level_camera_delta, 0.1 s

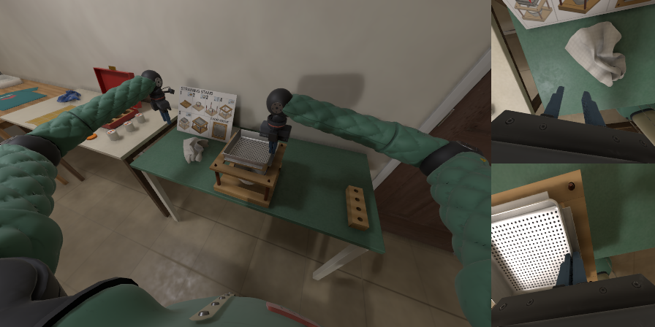R 114 454 526, 0 100 0, 93 0 -36, 3. L -435 481 808, 0 100 0, 72 0 -69, 35. Base. Camera 683, 0 71 70, 100 0 0

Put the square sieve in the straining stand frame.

R499509499501500502497 L500500500 B500500500
